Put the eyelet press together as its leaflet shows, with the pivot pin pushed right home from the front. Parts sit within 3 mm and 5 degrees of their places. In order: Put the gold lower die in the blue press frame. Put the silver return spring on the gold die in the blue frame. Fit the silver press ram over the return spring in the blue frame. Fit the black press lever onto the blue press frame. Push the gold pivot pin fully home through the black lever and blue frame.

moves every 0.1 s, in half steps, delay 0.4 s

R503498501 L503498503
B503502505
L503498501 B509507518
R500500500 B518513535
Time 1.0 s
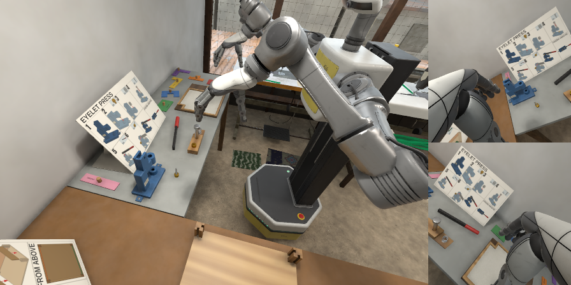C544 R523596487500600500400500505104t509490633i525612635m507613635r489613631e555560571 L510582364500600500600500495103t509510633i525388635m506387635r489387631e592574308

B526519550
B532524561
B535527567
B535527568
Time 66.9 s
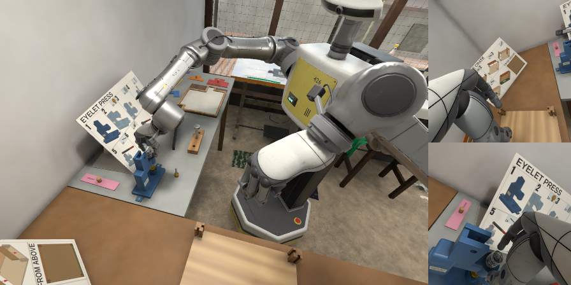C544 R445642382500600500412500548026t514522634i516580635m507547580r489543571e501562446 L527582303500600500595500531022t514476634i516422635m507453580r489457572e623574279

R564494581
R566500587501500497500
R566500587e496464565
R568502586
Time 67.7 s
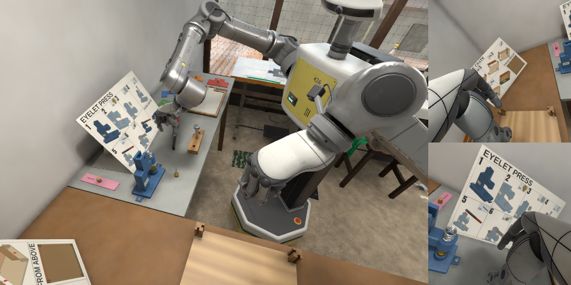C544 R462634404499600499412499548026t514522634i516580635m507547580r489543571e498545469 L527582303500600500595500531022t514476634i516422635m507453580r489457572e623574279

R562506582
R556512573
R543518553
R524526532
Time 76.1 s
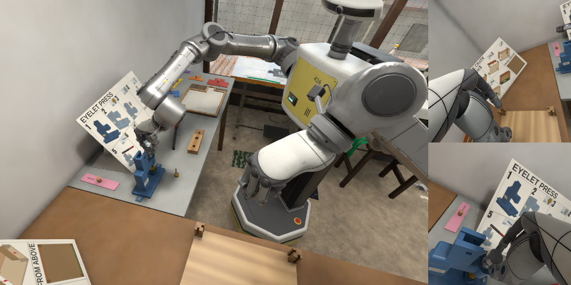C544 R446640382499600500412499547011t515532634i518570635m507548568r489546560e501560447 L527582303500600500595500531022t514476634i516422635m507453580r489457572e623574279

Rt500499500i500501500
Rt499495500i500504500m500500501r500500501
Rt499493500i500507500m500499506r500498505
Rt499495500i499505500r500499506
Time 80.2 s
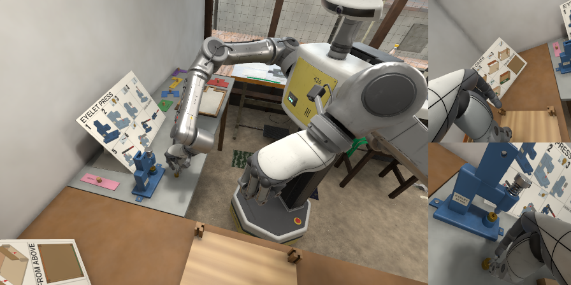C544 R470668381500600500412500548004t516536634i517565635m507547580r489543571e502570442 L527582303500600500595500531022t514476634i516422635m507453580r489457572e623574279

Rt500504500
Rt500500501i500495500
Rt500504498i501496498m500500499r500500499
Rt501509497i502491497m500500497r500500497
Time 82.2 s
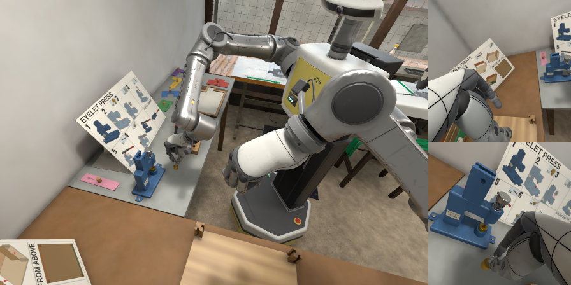C544 R469652385498600491410502543000t517540634i518559635m507548570r489545563e498555456 L518585315503597524595490528022t514476634i516422635m507453580r489457572e609581280

R498440552472484504500t501513495 L454518559535502498500
R496442553472484504500t501513495 L454518561535500498500
R494442553472484506500t501513495r500501499 L455518563535500498500
R494442553472484506500t501513496 L454520561537502497500
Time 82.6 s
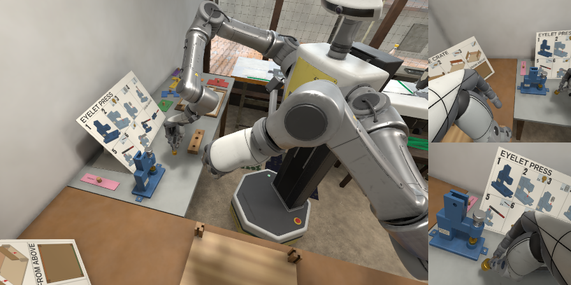C544 R468639395495596471405505532000t517541634i518559635m507548569r489546561e497545479 L507588328506587549595481523022t514476634i516422635m507453580r489457572e598589283

R494444553470484506500t501513496e525494610 L454520561537502497500
R493444551470484506500t501513496 L454520561537500497500
R493442551470484506500t501513496 L454520561537500497500
R493442551472484506500t501513496 L454520561537502497500
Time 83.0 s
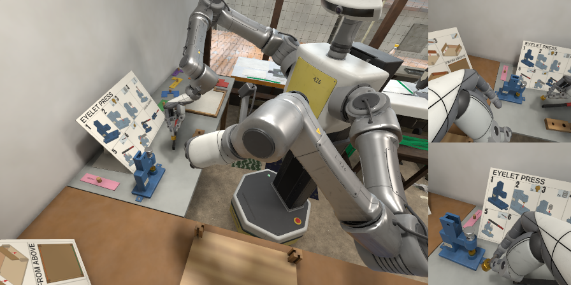C544 R467628403496589454402506521000t517541633i518559635m507548568r489546561e498541497 L498592340508574567595474517022t514476634i516422635m507453580r489457572e591596286

R492440550472484506500t501513496 L453520564535502498500
R494438541472484506500t501513496 L455520563535500498500
R495436521476488504500t501513495 L455520563537500497500
R497436499484492502500t501513495e517482513 L454522561537500497500
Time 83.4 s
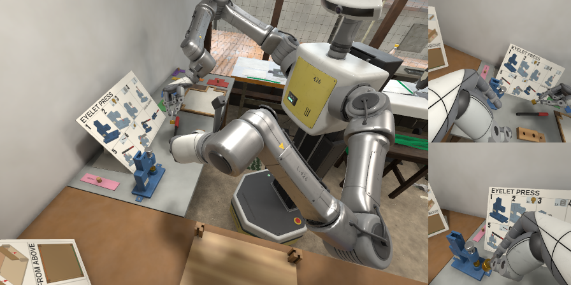C544 R465616413498577437400504508000t517541634i518559635m507548568r489547560e505540521 L488595353511552585594468507022t514476634i516422635m507453580r489457572e582607293

R501450485492494501500t501511496i502489496e507474491 L454522561537500497500
R501466480t501509497i502490496e499484485 L456522561537500497500
R504484488t500504499i501494498e495494487 L455520563537500497500
R503494497t500505499m500500501r500499501 L456520565535500498500
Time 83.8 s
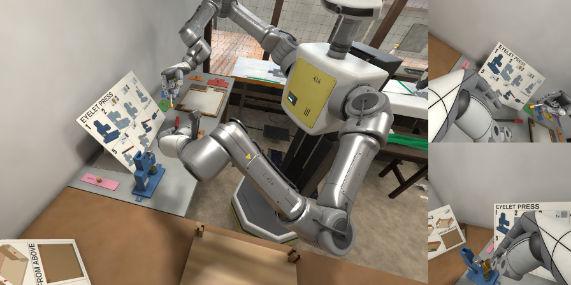C544 R463602421502564423400500497000t517541634i518559635m507548568r489547560e513541537 L478599367514528595594465496022t514476634i516422635m507453580r489457572e573618303

Rt500505498r500499502 L464514571531500497500
Rt500504499i500496499m500500502 L475508573525500497500
Rt500506498i501495498m500500501 L491502558515500499500
Rt500500501i500501501m500499511r500497510 L502498535
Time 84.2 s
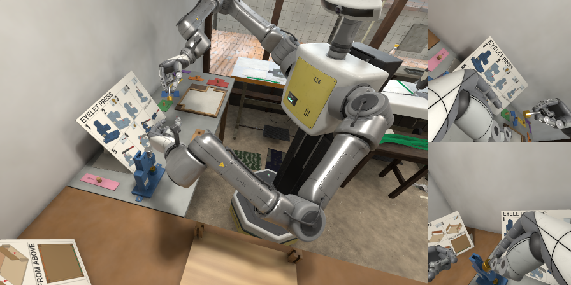C544 R463595417504562421400500495000t517541634i518558635m507548568r489547560e515537536 L466603382516498599592465484022t514476634i516422635m507453580r489457572e564631319

Rt500502501i500499501 L505496513
hold
Rt500502500i500499500
Rt501508497i501492497m500500499r500501499
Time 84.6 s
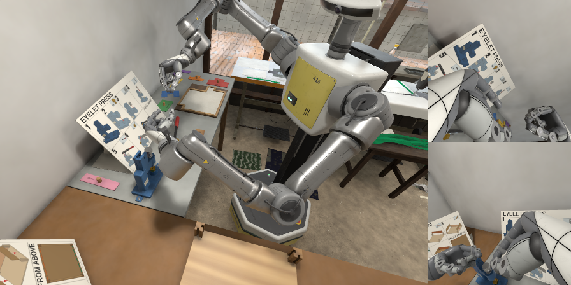C544 R463595418504561421400500495000t517543633i518556634m507548570r489546562e515537536 L462604395517483597592467478022t514476634i516422635m507453580r489457572e561635328

Rt501510497m500500498r500501498
Rt499500500i500504501m499499505
Rt496479503i500525504m498504526
Rt494466503i502541503m498528549r500500501
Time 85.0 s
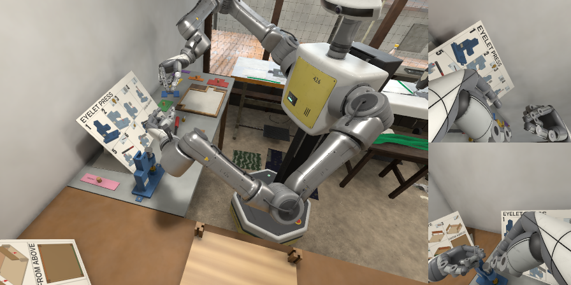C544 R463595418504561421400500495000t517543635i518557636m507547580r489543571e515537536 L462604396516483597592467479022t514476634i516422635m507453580r489457572e561636328

Rt493459500i505541499m501553546
Rt495468497i505526497m501559527r500499502
Rt497478495i504513498
Ri504513497m501517500
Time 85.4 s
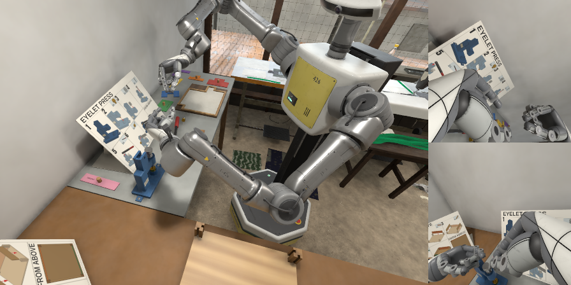C544 R463595418504561421400500495000t517540636i518564637m505546589r489544569e515537536 L462604396516483597592467479022t514476634i516422635m507453580r489457572e561636328

hold
R503500501t500501500i501503499m500498500
R504506505503500501500t501504500i500496500m500493500
R503516509504500501500t501508501i500492500m500490500
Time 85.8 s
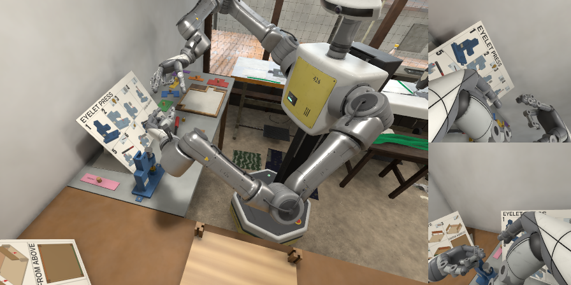C544 R463595418504561421400500495094t509495634i523603637m506608636r489543571e515537536 L462604396516483597592467479022t514476634i516422635m507453580r489457572e561636328

R501524515508500499500t501509501i500491500m500489500
R499532522511500500500t502510500i500490500m500489500
R501540525513500502500t502510500i500490500m500489500
R500548530515500501500t502510500i500490500m500490500
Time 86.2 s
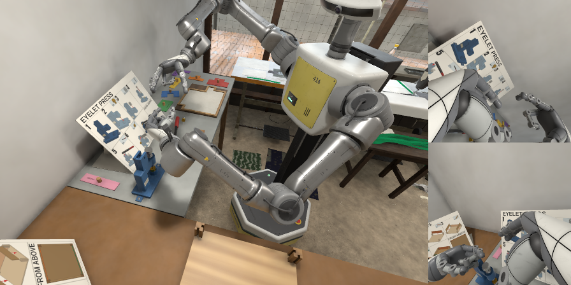C544 R463596418504562422400500494097t509494634i525607636m507607635r489543572e515537536 L462604396516483597592467479022t514476634i516422635m507453580r489457572e561636328

R499552532515500501500t502509500i500490500m500490500
R500554534515500501500t502510500i500489500m500490500e495508498
R500556534518500502500t502510500i500489500m500489500e494506496
R500554534518500502500t502510500i500489500m500489500e492508495
